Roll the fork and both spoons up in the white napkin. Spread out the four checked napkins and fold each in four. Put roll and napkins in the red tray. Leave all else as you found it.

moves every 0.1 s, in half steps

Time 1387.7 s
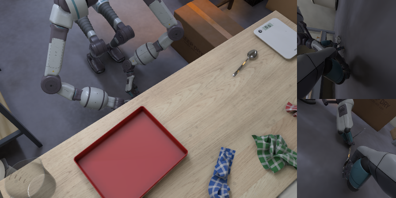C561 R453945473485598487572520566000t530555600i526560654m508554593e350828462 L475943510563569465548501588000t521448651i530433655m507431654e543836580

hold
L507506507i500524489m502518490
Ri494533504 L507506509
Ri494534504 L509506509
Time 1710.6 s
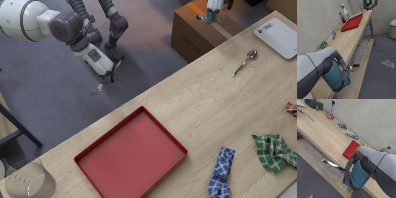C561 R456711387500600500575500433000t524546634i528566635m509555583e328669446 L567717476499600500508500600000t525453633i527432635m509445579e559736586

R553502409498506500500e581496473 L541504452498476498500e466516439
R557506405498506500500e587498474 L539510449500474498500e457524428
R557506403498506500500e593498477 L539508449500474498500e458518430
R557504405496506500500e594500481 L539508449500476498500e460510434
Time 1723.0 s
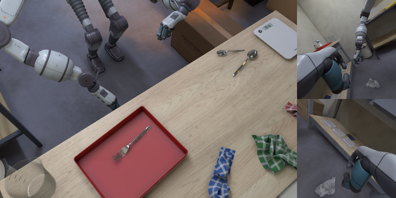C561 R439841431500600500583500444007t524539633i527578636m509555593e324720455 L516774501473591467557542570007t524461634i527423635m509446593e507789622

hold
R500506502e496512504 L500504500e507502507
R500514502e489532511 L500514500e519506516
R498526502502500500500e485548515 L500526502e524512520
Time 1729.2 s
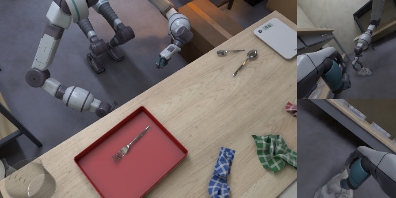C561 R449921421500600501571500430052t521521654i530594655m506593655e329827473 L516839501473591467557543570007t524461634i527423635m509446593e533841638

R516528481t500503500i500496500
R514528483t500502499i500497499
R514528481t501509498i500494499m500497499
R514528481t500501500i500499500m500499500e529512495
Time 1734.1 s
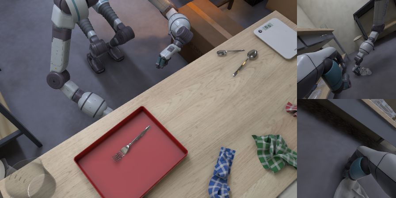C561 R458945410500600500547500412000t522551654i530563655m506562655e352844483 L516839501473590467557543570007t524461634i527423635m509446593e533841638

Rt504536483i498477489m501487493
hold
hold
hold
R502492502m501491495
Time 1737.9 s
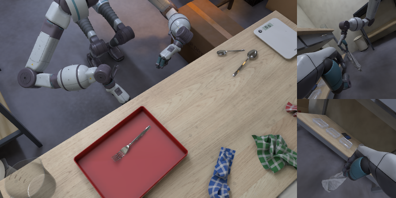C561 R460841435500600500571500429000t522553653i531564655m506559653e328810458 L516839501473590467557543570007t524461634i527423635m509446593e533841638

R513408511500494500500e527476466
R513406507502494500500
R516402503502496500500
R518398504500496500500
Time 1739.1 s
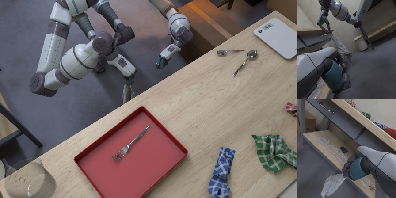C561 R471779436501600500577499436000t522554653i531564655m506559653e358790434 L516839501473591467557543570007t524461634i527423635m509446593e533841638

R513442495e512436475
R510458497e504442480
R506476497e499460488
Re498488498
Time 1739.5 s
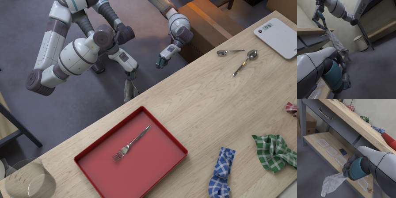C561 R473769436500600500578500437000t522554653i531564655m506559653e359778430 L516839501473590467557543570007t524461634i527423635m509446593e533841638

R500500500
hold
hold
hold
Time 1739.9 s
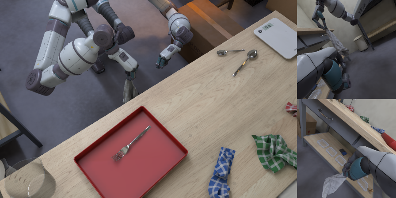C561 R473769436501600500578499437000t522554653i531564655m506559653e359778430 L516839501473590467557543570007t524461634i527423635m509446593e533840638

R500496500 L500494500e508492503
R500486500e510498501 L500486500e514480503
R500476500e514494503 L500476500e516470503
R500466502e514484503 L500468500e514464503
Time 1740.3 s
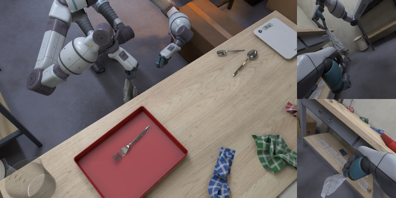C561 R473766436501600500578499437000t522554653i531564655m506559653e361778430 L516836501473591467557543570007t524461634i527423635m509446593e536837639

R498456502e514474503 L500456500e514458503
R498446502e516466503 L500446500e516452502
R500444500e514462505 L500444500e514450501
R500448500e509460507 L500450500e510450503
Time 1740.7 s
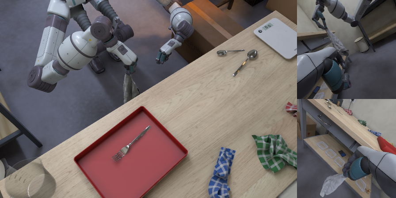C561 R473756436501600500578499437000t522554653i531564655m506559653e363771431 L516826501473591467557542570007t524461634i527423635m509446593e539827639

R500454500e505460509 L502454500e504452502
R500456500e501458510 L502456500e502452504
R500454500e499458510 L500454500498500498500e502450504
R500456502e499458512 L500456500e500450504
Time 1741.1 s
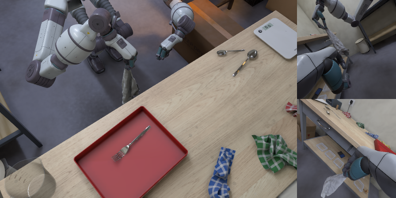C561 R473746436501600500578500437000t522554653i531564655m506559653e364762433 L516816501473591467557542570007t524461634i527423635m509446593e540817640

R500456502e497458512 L500456500e500448504
R500454500498500500500e497456512 L500454500e500448502
R500456500e497456512 L500456500e500448502
R500456500e497458512 L500456500e500448502
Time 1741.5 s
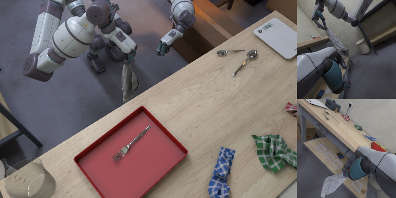C561 R473737436501600499578499437000t522554653i531564655m506559653e364753436 L516807501474591467557542570007t524461634i527423635m509446593e540806640

R500458500e497458512 L500458500e500448504
R500456500e497456512 L500456500e500448504
R500460500e497458512 L500460500e500448504
R500458500e497458512 L502458500e500448504
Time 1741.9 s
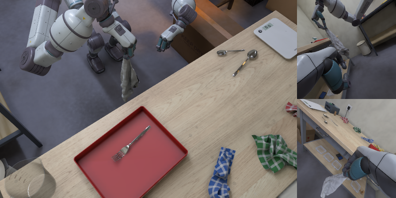C561 R473728436501600499578499437000t522554653i531564655m506559653e363744438 L516798501474591467557543570007t524461634i527423635m509446593e540795641

R500458500e499458512 L500458500e500448504
R500458500e497458512 L500458500e500448504
R500460500e497460512 L500460500e500450504
R500460498e499460510 L500460500e500450504
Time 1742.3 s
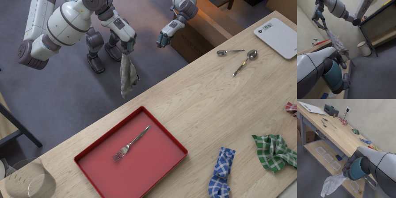C561 R473719436501600499578499437000t522554653i531564655m506559653e363735441 L516788501474591467557542570007t524461634i527423635m509446593e540784641

R502462498e499462510 L500462500e500450504
R502462500e499462510 L500462500e502450504
R500462500e501462510 L500462500e502450502
R500460500e501464510 L500460500e504450502
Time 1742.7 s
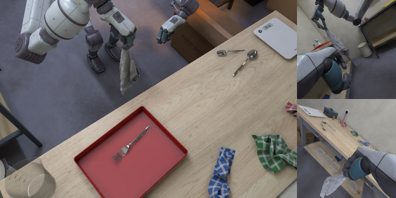C561 R473710436501600499578499437000t522554653i531564655m506559653e363727443 L516780501474591467557542570007t524461634i527423635m509446593e540773642

R500464500502500500500e501466510 L500464500e504450504
R500472498e499470512 L500472500502500502500e502452504
R500482498e499480510 L500480500e502462504
R500492498e503494506 Le504476504
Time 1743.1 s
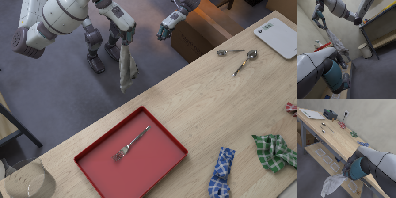C561 R473704436500600500578500437000t522554653i531564655m506559653e363721445 L516774501473591468557542570007t524461634i527423635m509446593e541764643

Re506502503
hold
hold
hold
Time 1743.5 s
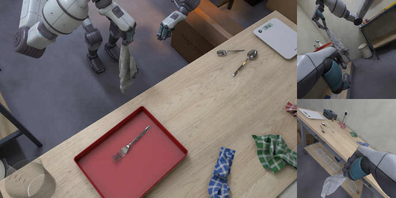C561 R473704435500600500578500437000t522554653i531564655m506559653e363721445 L516774501473591468557542570007t524461634i527423635m509446593e541763643

hold
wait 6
Li499499501
Lt500506507i499491510m499499509
Lt500521517i499473519m498493532
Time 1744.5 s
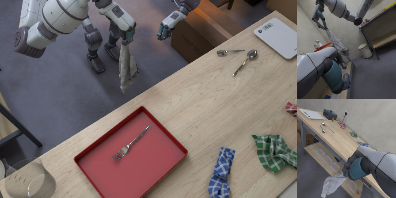C561 R473704435500600500578500437000t522554653i531564655m506559653e363721445 L516774501473591468557542570007t524461634i526422636m509446593e541763643

Lt502541519i501457516m497463554
Lt498542510i504462506m497436548
Li505480500m497442526
Lt497512498i503491498m502466505
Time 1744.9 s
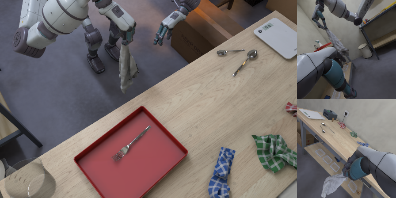C561 R473704435500600500578500437000t522554653i531564655m506559653e363721445 L516774501473591468557542570106t523508653i529374654m505388654e541763643

Lt498506499m501481500
hold
Lm500494500
hold
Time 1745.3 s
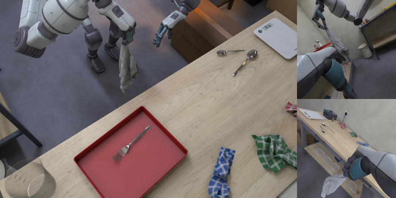C561 R473704435500600500578500437000t522554653i531564655m506559653e363721445 L516774501473591468557542570119t521514652i530370653m506370654e541763643

L498498500
L494494497498500502500e502498500
L489486491493500507500e504498500
L481476486491500511500e504496498
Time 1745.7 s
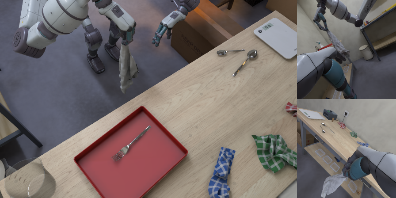C561 R473704436500600500578500437000t522554653i531564655m506559653e363721445 L514772500470589465556546569119t521514652i530370653m506370654e541762643

L474466481489502515500e505496494
L468456477484500519500e505496494
L466450473482498522500e505498494
L465442471481498528500e507496493
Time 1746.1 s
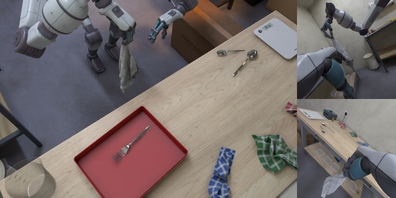C561 R473704436500600500578500437000t522554653i531564655m506559653e363721445 L507761494458579456548561564119t521514652i530370653m506370654e543761642

L465434469481496532500e507494491
L469428467481494534500e507494491
L475424468480492538500e507494491
L481422464482488541500e509494489
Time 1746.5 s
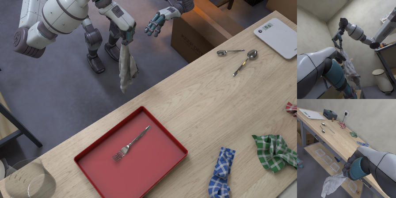C561 R473704436500600500578500437000t522554653i531564655m506559653e363721445 L500745487442560445527578556119t521514652i530370653m506370654e545759640

L489426463486484543500e507496489
L500430462490482545500e507496489
L510438463496480546500e507494489
L518452461500478546500e507494489
